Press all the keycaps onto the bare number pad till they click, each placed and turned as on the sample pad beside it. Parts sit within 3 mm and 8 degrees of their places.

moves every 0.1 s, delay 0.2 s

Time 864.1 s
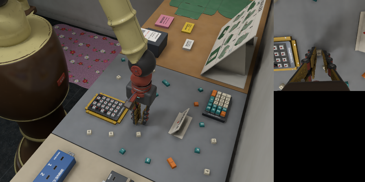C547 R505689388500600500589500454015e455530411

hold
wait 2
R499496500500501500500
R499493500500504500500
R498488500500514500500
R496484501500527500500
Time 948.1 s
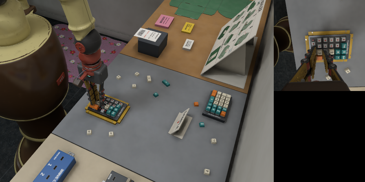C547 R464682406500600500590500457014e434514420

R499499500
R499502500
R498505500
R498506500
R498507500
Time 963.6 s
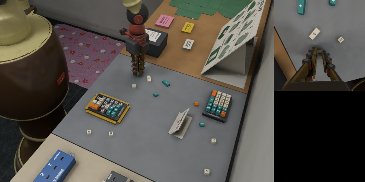C547 R501686454500600499435500424014e454523451

R482473469501464501500
R478480461500458501500
R476487457500456500500
R476492456499456500500
R475496456499456501500
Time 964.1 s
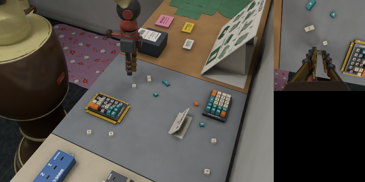C547 R492675437501600501498501400014e443513441

R474500456499456501500
R474503456499456500500
R475505457499457500500
R480507464499461500500
R485510474499468500500
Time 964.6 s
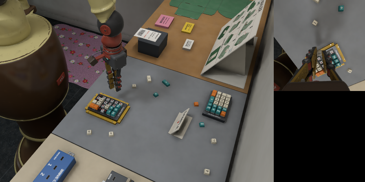C547 R478676413501600501572500431014e437511427

R491511486499481500500
R496509495499493500500
R499505500
hold
hold
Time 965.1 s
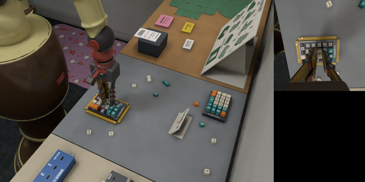C547 R474681406500600500590500457014e438515421

hold
R499501500
R499504500
R499505500
R499504500
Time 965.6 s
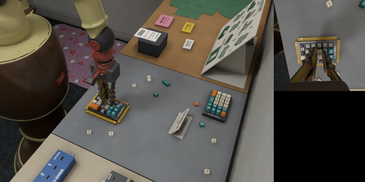C547 R474681406500600500590500456014e438515421

R499504500
R498504500
R498504500
R498506500
R498507501
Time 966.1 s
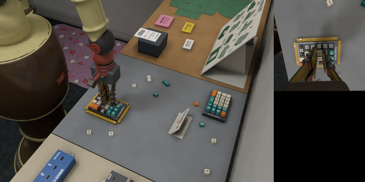C547 R474684406501600500590499456014e440517420

R498507501
hold
R498506500500500500513
R498502500
R499498500
hold
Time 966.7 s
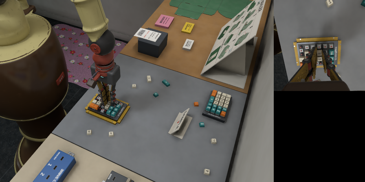C547 R474684406501600499590499456014e441517420

hold
hold
hold
R498498500
hold
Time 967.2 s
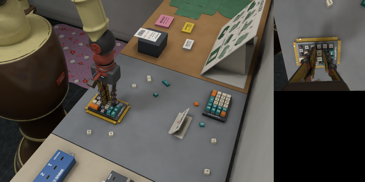C547 R474684406500600500590499456027e440517420

hold
hold
R501491499
R506483498500501500500
R521478492500507500500
R537479485500513500500
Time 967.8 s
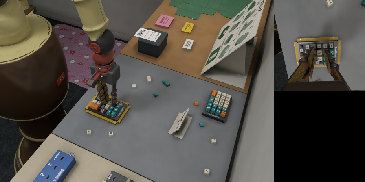C547 R475682406501600500590499456027e438515421

R551483479501517500500
R558488476501520500500
R560492475500521500500
R559495476499521500500
R559497476499521499500
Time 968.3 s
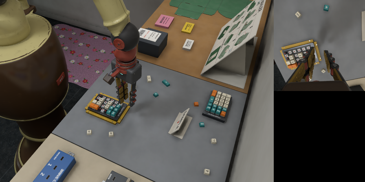C547 R499673396500600500574500432027e447518418

R560498476500521499500
R560499476500520499500
R560500476499520499500
R559501476499521499500
R558503476499521498500
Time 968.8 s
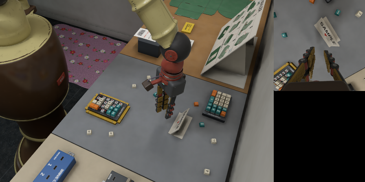C547 R533672382499600500542501409027e463535412

R553507478499519498500
R547511481499516499500
R540514484499515499500
R533519487499515498500
R522520491499512498500
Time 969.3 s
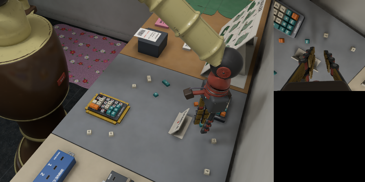C547 R560676371498600500510500401027e475556407

R509517496500506498500
R501509499
R497502501
R498499501
hold
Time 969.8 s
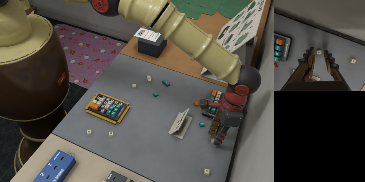C547 R570685367500600500493500400027e480575404

hold
hold
hold
R497498502
hold
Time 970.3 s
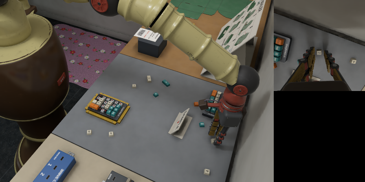C547 R571686367500600500493500400027e480575404

hold
hold
R498500501500501500500
R497503501
R497505501
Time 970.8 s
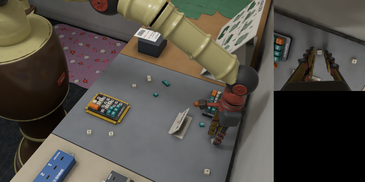C547 R570686367500600500493500400027e480575404

R497505500
R498503500
hold
R499498501
R498498501500500500483
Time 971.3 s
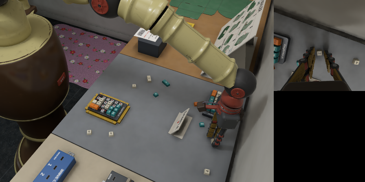C547 R570689367500600500492500400027e480577404

hold
hold
hold
hold
hold
hold
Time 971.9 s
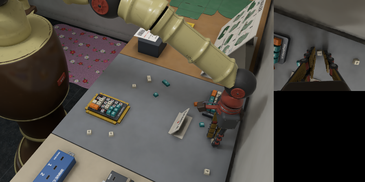C547 R570689367500600500492500400016e480577404

hold
hold
R499498501500500500495
hold
hold
hold
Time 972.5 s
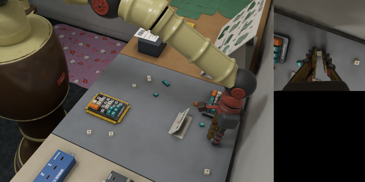C547 R570689367500600500492500400014e480577404

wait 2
R497490500
R495480501500499500500
R484468507500493499500
R470464513500487500500
R458469519500484500500
R451481522500482501500
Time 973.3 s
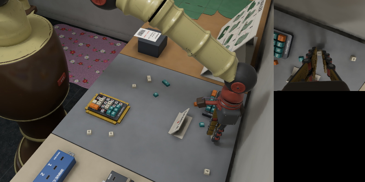C547 R566680369501600500500500400014e476559406

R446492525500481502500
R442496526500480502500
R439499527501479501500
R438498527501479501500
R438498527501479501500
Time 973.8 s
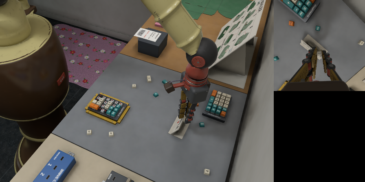C547 R538673382501600499534499406014e461533413

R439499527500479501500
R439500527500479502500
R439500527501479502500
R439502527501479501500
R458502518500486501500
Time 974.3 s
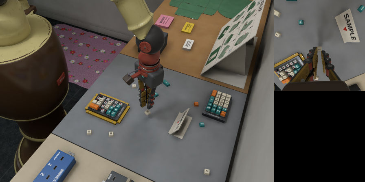C547 R505674397501600499568499427009e446518420

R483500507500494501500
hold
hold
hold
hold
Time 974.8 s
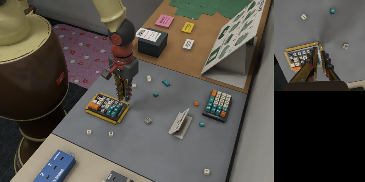C547 R491675404501600499580499440009e441515423

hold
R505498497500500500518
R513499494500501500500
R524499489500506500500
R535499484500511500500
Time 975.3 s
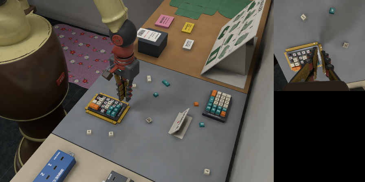C547 R492674403500600500580500440009e443516422

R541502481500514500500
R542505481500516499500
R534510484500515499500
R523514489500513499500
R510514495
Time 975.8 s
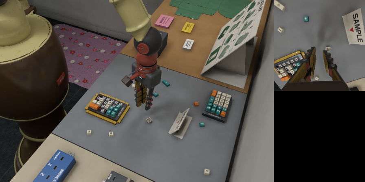C547 R513677394500600500564500423027e454526417

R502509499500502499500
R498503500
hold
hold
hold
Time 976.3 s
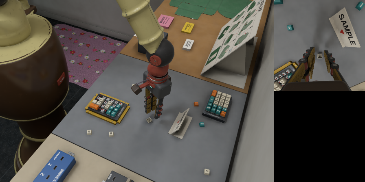C547 R517682392500600500556500417027e457530415

hold
hold
R500499500
hold
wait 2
R506504495
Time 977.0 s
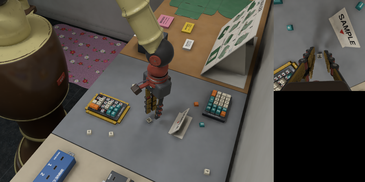C547 R517683392500600500557500418027e457531415

R512509490
R509510492
R502507497
R498504500
R498501501
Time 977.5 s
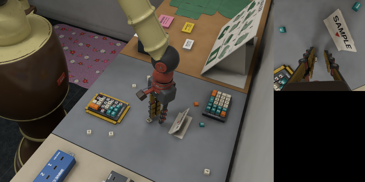C547 R521687389500600501557501418027e460535413

R500500502
R501500502
R501500501
R501499501
hold
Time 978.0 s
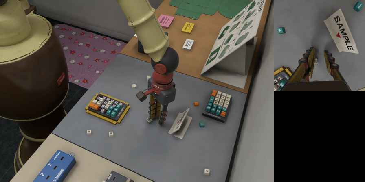C547 R522688389500600500557500418027e461536413

R500499501
R500500501
R500500501
R500500501
R500500500
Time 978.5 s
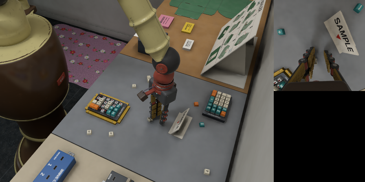C547 R522689390500600500557500418027e461537414

R500500500
R500500500
hold
R500499501
R502498503
